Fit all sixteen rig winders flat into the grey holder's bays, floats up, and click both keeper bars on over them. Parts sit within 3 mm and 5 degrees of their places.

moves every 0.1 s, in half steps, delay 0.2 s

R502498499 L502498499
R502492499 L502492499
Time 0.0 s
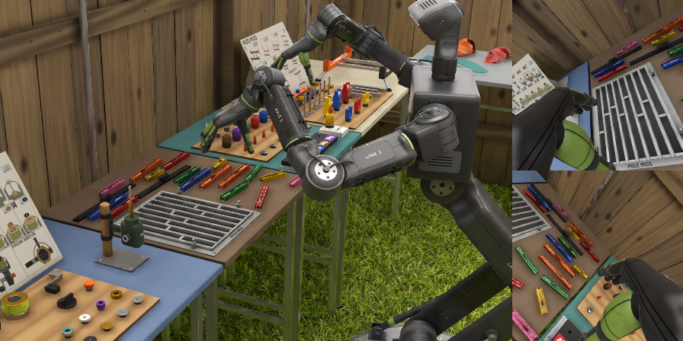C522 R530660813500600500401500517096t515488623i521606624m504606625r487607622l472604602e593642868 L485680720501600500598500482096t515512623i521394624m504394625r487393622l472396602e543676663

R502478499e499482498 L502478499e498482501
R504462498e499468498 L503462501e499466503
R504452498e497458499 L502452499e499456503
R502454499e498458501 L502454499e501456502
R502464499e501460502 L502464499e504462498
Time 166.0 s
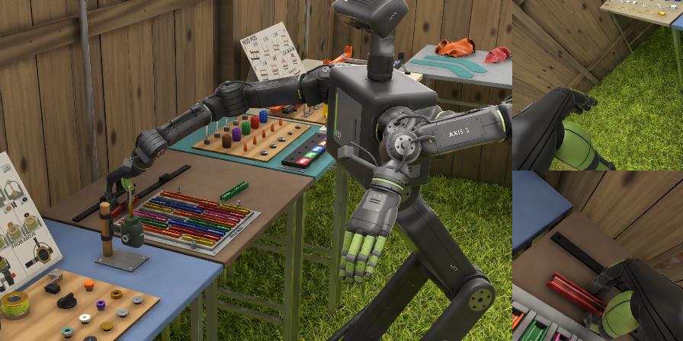C522 R408733743501600500409501541026t515526624i524567626m506567625r490540566l478539559e486666784 L550674561500600500555500583096t515512623i521394624m504394625r487393622l472396602e638612600

Rt500504500i500494500m500495500
Rt500499500i500501500m500495500
Rt500505499i500499499m500499499
Rt501510497i499497498m500498498r500501498l501500498
Rt501514496i499495498m499497497r500500497
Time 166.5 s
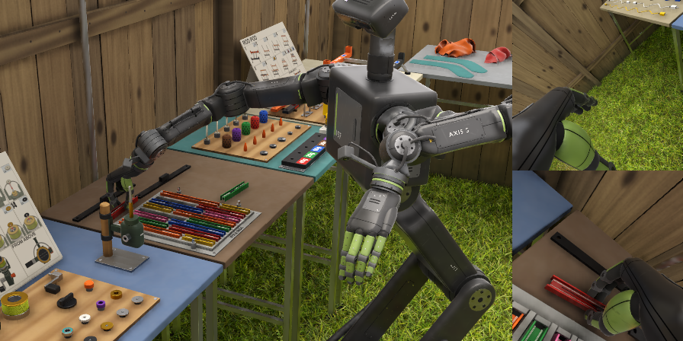C522 R408733743501600500409500541016t515530625i524560626m507560626r490540566l478539559e486665784 L551674561500600500555500583096t515512623i521394624m504394625r487393622l472396602e638612600

Rm499495498r500500497l501501497
R501484502t501511497i499494498r500500497
R501460502m500494498r500500497l500500498
R503448501501492502500r500500497l500500498
R506452499503476501500e503472525
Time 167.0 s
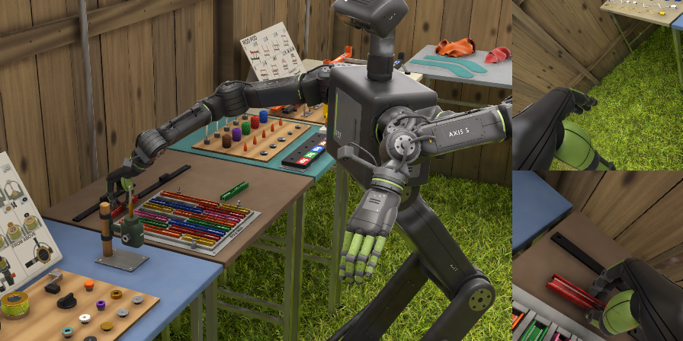C522 R408732743501600501409501541014t515532624i524560625m506561625r490540562l479540556e486665784 L550674561500600500555500583096t515512623i521394624m504394625r487393622l472396602e638612600

R511464499502466499500r500500497l500501498
R515474495502464499500
R523486494502464499500r500501498l500501498
R529492491502464499500
R533496489502462499500
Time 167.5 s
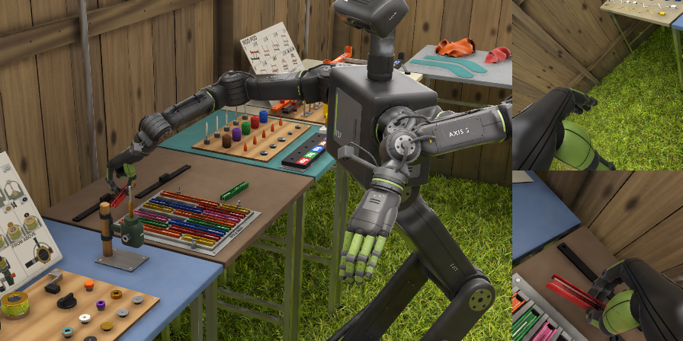C522 R410722743500600502402500520014t515532624i524560625m506561625r491540558l479541553e487660791 L551674561500600500555500583096t515512623i521394624m504394625r487393622l472396602e638612600

R533498487503462501500r499501499l500501499
R534498488503464501500
R533498489502464499500
R533500489502464499500r500501499l500500499e512490521
R533500489501464502500e512488521
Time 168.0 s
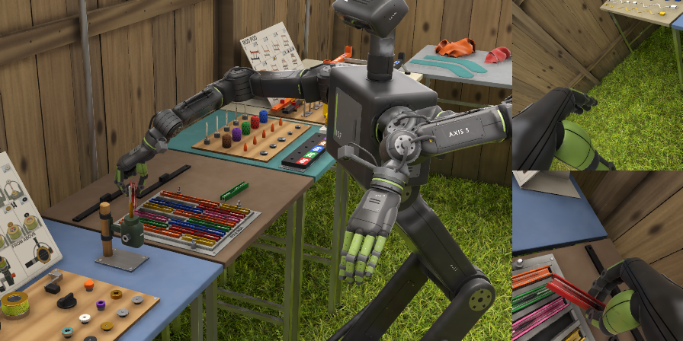C522 R418721739499600505401500485014t515532624i524560625m506561625r490541557l478542552e491659799 L551674561500600500555500583096t515512623i521394624m504394625r487393622l472396602e638612600

R533498489501464502500
R533498489503464501500
R533496489503464501500
R532498487501464502500
R532498487501464502500
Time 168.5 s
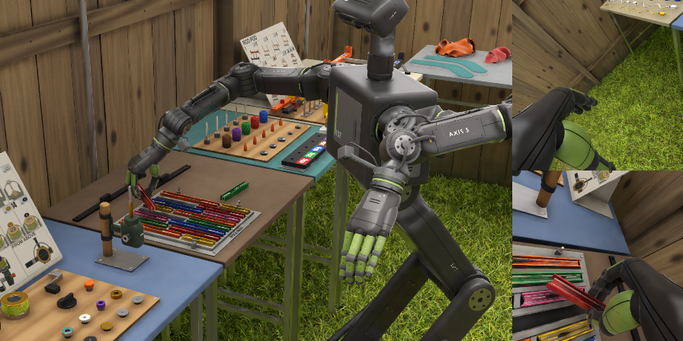C522 R426721736497600507412500453014t515532624i524560625m506561625r490542556l478542551e495656804 L551674561500600500555500583096t515512623i521394624m504394625r487393622l472396602e638612600

R533498489503464501500
R531498490503464501500
R525498493500464500500
R520502495501464502500
R512504497501462502500
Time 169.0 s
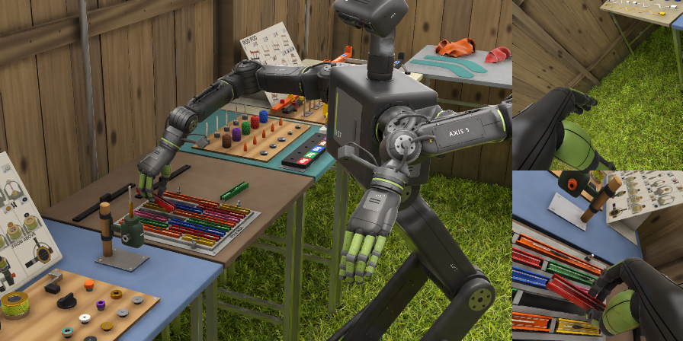C522 R435721732493600507433500426014t515532624i524560625m506561625r490542556l478542551e497656808 L551674561500600500555500583096t515512623i521394624m504394625r487393622l472396602e638612600

R506514499501472502500
R502522499500486500500
R503522501
hold
hold
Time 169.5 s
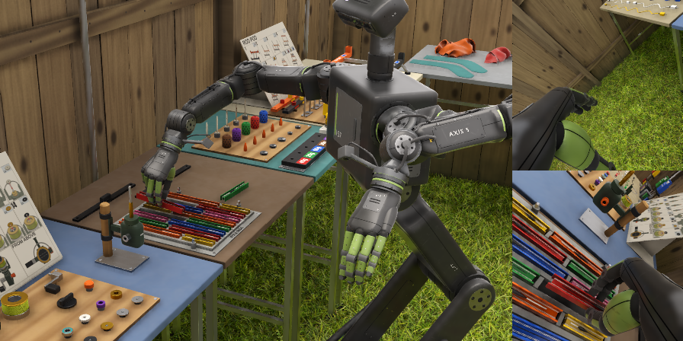C522 R438724731491599505455500411014t515532624i524560625m506561625r490542556l478542551e497657808 L551674561500600500555500583096t515512623i521394624m504394625r487393622l472396602e638612600

hold
R500506500501500502500
R499514498
R502518499
R503516501
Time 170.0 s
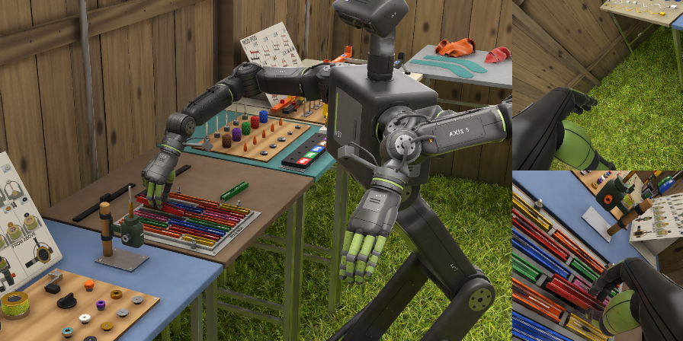C522 R438726731491599505455501411014t515532624i524560625m506561625r490542556l478542551e497658807 L551674561500600500555500583096t515512623i521394624m504394625r487393622l472396602e638612600

R504512500
R506506499e497496497
R506502499
hold
hold
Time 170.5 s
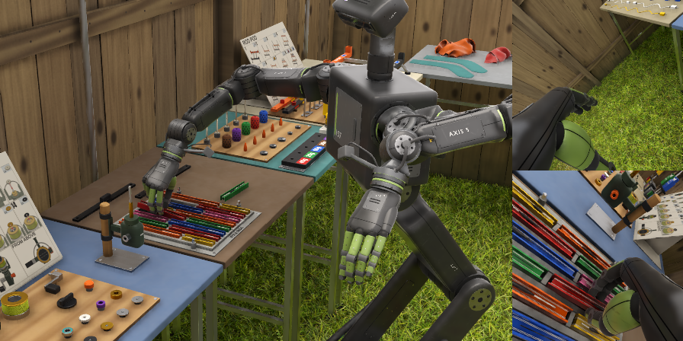C522 R438730731491599506455501411014t515532624i524560625m506561625r490542556l478542551e497659807 L551674561500600500555500583096t515512623i521394624m504394625r487393622l472396602e638612600

Rt501508498i499496499m500496498r500501500
Rt500503500i500499500m500499500
Rt500499500i500501500m500501500r500499500
Rt500498500i500502500m500502500r500499500
hold
hold
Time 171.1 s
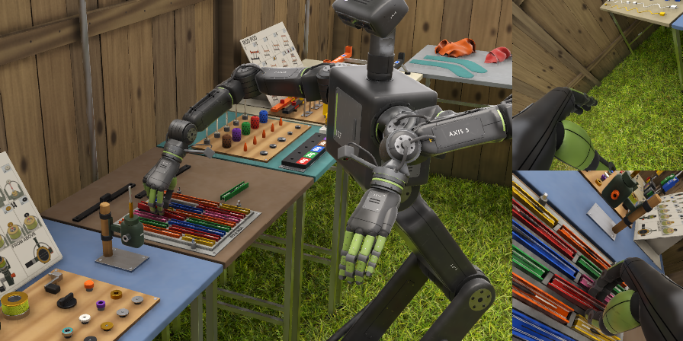C522 R439730731491599505455501411016t514531625i524561625m506562626r490543556l478542551e497658807 L551674561500600500555500583096t515512623i521394624m504394625r487393622l472396602e638612600

R500496500
R500480500
R499458503499500498500m500501500r500500501l500500501
R497442503495500489500i500501500r500499502l500498504
R495438504492500482500r500499506l500499503
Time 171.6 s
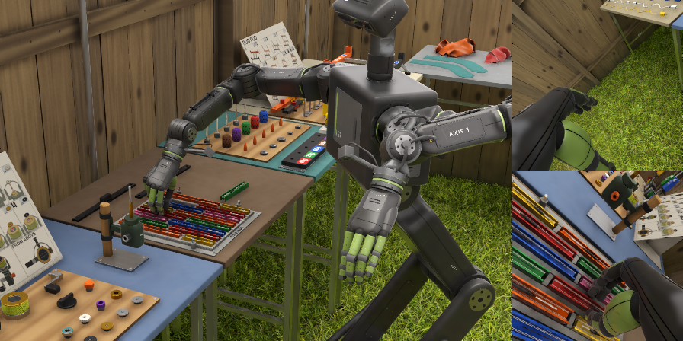C522 R439729730491599506455501411018t514530624i523563625m506563625r490542556l478542551e497658807 L551674561500600500555500583096t515512623i521394624m504394625r487393622l472396602e638612600

R496456502493500485500i500501500l501499504
hold
Ri500501500r500500502l501498504
Rr500500502
Rr500500502l500499503
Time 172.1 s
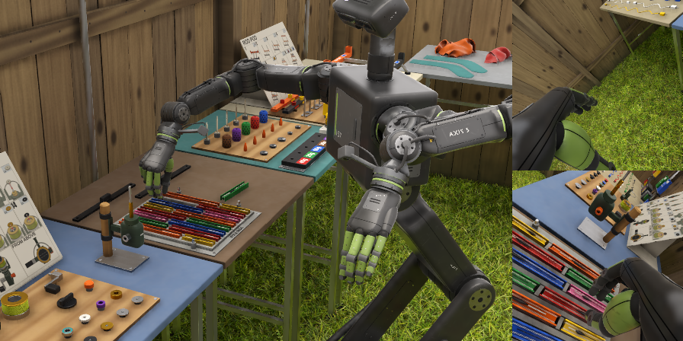C522 R438717731500600501455501410020t514529624i523564625m506564625r490541562l478540556e497655808 L551674561500600500555500583096t515512623i521394624m504394625r487393622l472396602e638612600

Rr500500502 B501501499
Rr500500502 B501502498
B502503496
R503498501500498500500 B503504495
R503498501500496500500 B504506494
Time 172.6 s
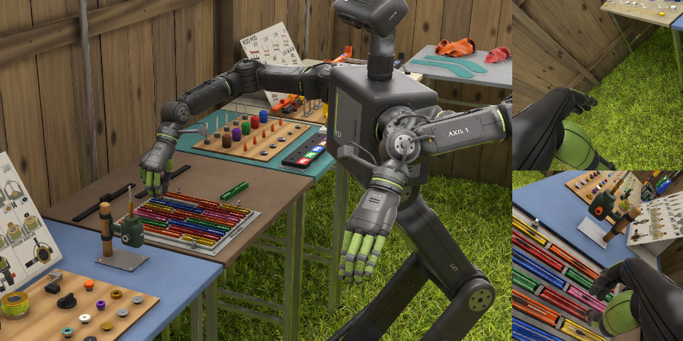C522 R438718731500600501455501411020t514529624i523564625m506564625r490541565l478539559e497655807 L550673561500600500555500583096t515512623i521394624m504394625r487393622l472396602e638612599

R503498501500496500500 B505507492
R504498498500496500500 B506508490
R504500498500496500500 B507509489
R504500500500496500500 B507510489
R504498500500496500500 B507511488
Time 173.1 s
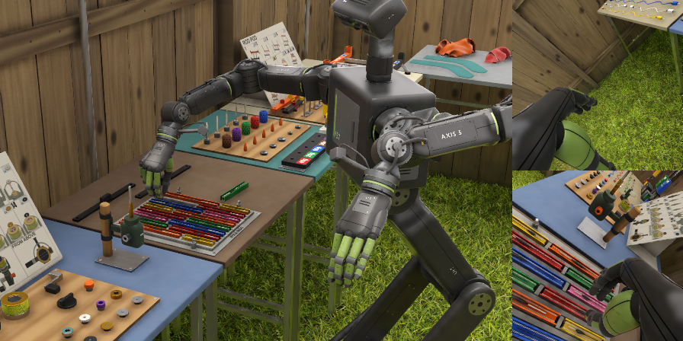C522 R438717731500600501455501411020t514529624i523564625m506564625r490541566l478539559e498655806 L545674558500600500558500582096t515512623i521394624m504394625r487393622l472396602e634612594

R505498502498494501500 B508512487
R505498502498494501500 B509512486
R504498500500494500500 B509512485
R504500500500494500500 B509513485
R505500502500494500500 B509514485
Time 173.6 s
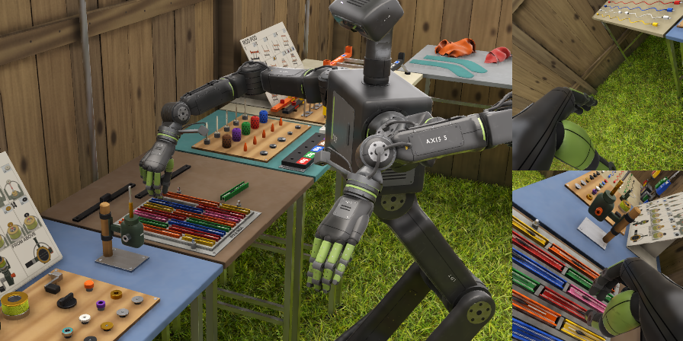C522 R438717731500600500455500411020t514529624i523564625m506564625r490541566l478539559e501655803 L535674553500600500561500579096t515512623i521394624m504394625r487393622l472396602e626612585

R506498499500494500500 B510513485
R506498499500494500500 B510513484
R505500502500494500500 B510514484
R505500502500494500500 B509513485
R506498499500494500500 B509513485
